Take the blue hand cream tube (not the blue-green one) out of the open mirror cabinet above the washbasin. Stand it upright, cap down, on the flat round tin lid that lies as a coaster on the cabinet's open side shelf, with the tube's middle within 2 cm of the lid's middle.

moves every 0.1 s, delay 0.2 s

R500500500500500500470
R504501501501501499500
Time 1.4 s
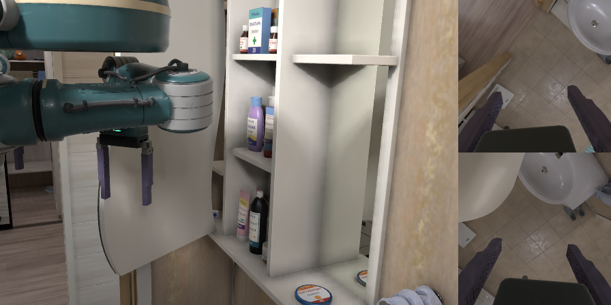C512 R452568442500600500593500463080e482515396 L367567499500600500593500463080e320518471

R511503503503502498500
R521504507506505495500
R530505512509507492500
R535503517511509490500
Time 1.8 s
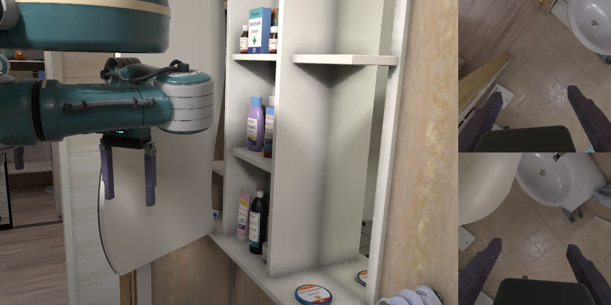C512 R454568442502600502592499462075e483515395 L367567499500600500593500463080e320518471

R537501520513510490500
R537497524514510489500
R536493527513511489500
R535489530513511488500
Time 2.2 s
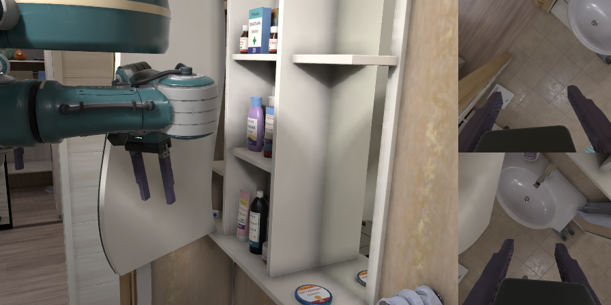C512 R468569449516597516586494450050e484516391 L367567499500600500593500463080e320518471

R534486531514511488500
R533483531514511488500
R533480531514511489500
R533478531514511489500
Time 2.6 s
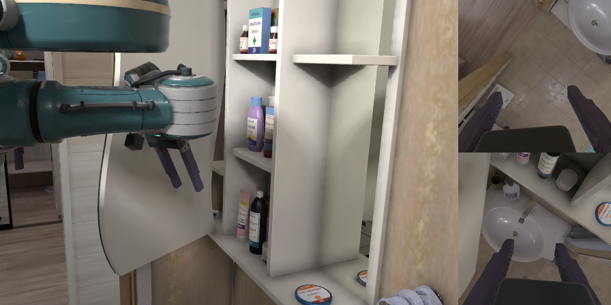C512 R484564462536588530575491435050e484516393 L367567499500600500593500463080e320518471

R534476531514511489500
R534473529514511488500
R534470527514511488500
R530469523513511489500
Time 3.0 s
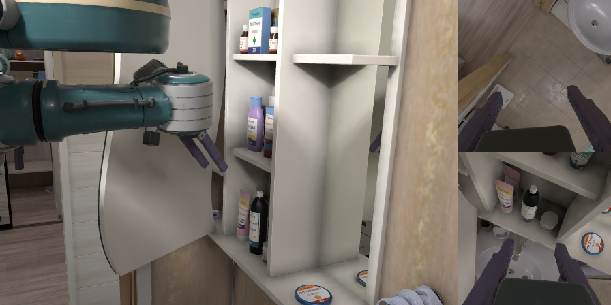C512 R495557472551578537565493424050e482516396 L367567499500600500593500463080e320518471

R526469520512510490500
R521474516510508492500
R516482513508505494500
R510490508505503496500
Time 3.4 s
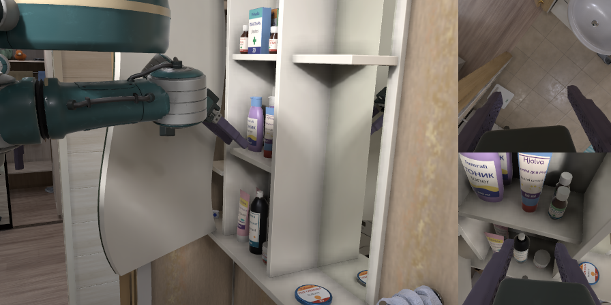C512 R507545480567563540553498415050e480514402 L367567499500600500593500463080e320518471

hold
hold
hold
R505500505500498500500
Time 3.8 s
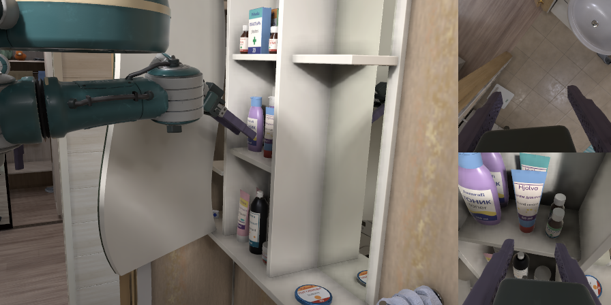C512 R511541483571557540549500413050e479514404 L367567499500600500593500463080e320518471

R511500511500496499500
R519499519501492499500
R524499523501491498500
R526499523501492499500
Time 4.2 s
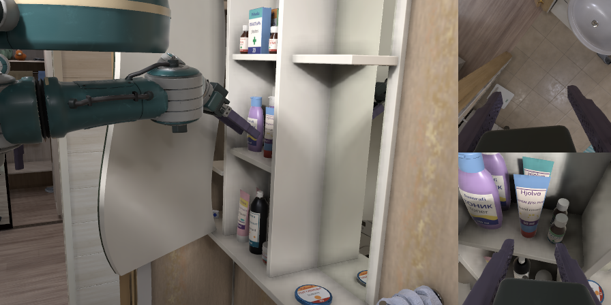C512 R514541485570557543552500415050e479514405 L367567499500600500593500463080e320518471

R525499522501494499500
R523499519
R520500517
R516500514
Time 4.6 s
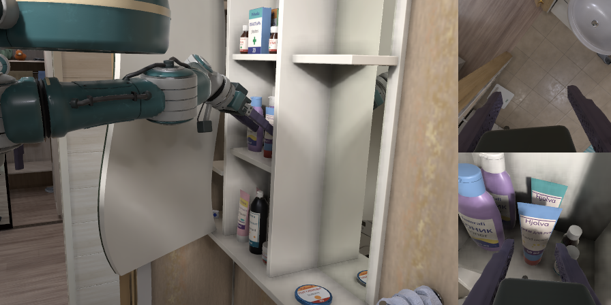C512 R524541494566556550560500420050e476514409 L367567499500600500593500463080e320518471

R512500510
R507500506
hold
hold
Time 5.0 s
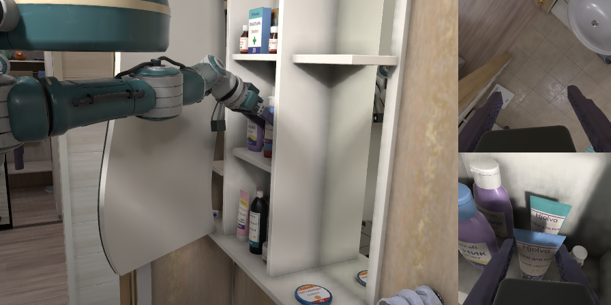C512 R530541499566556550561500421050e470514416 L367567499500600500593500463080e320518471

R500500500500500500497
hold
hold
R500499500500500500497
hold
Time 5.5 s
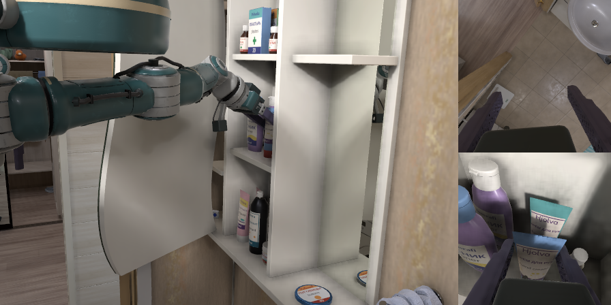C512 R530541499566556551561500421047e469514418 L367567499500600500593500463080e320518471

R500500500500500500497
hold
R500500500500500500497
hold
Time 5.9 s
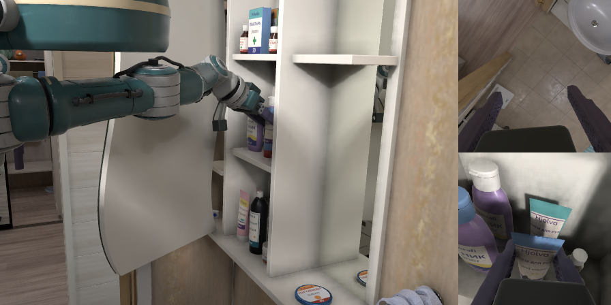C512 R530541499566556551561500421041e469514418 L367567499500600500593500463080e320518471

hold
hold
R499497499
R498493499
R498490498
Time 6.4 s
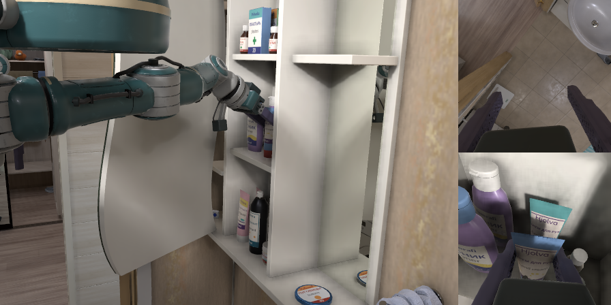C512 R530541499566556551561500421041e469514418 L367567499500600500593500463080e320518471

R499491499
R499494499
hold
hold
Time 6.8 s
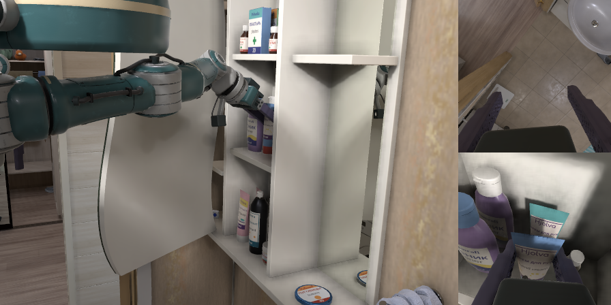C512 R529538498566555551561500421041e470512417 L367567499500600500593500463080e320518471

hold
R494500496
R487500490
R478500482
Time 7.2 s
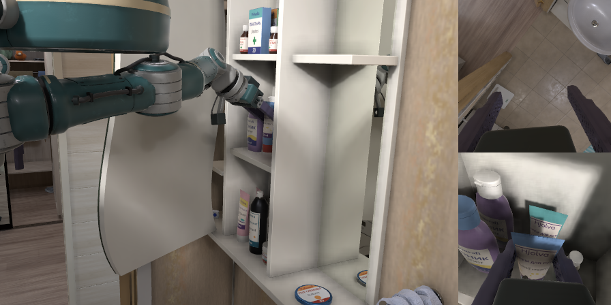C512 R529538498566556550561500421041e470512417 L367567499500600500593500463080e320518471

R470501475
R467506467500503500500
R468513461500507500500
R477524457500510500500
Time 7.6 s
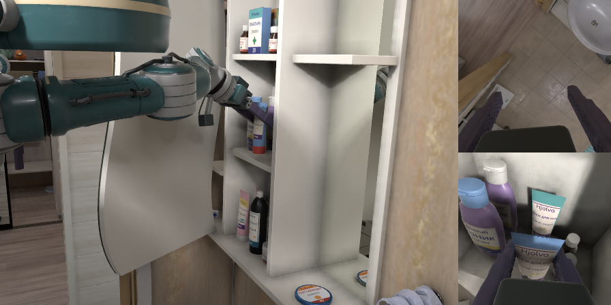C512 R521538492566555551561500421041e477513407 L367567499500600500593500463080e320518471

R487532455500511501500
R499538456499510501500
R506540457499510501500
R511540457499509500500
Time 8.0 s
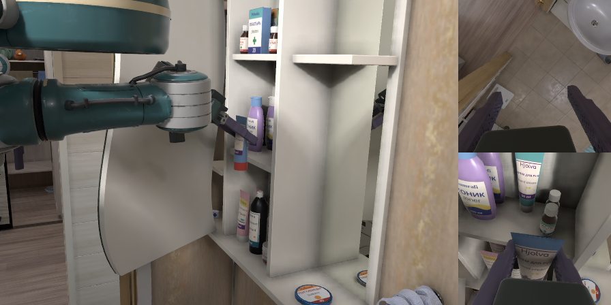C512 R511545477572555544552500415041e482516397 L367567499500600500593500463080e320518471

R515539457500509500500
R520537458500509500500
R524536461500509500500
R530536466499509500500
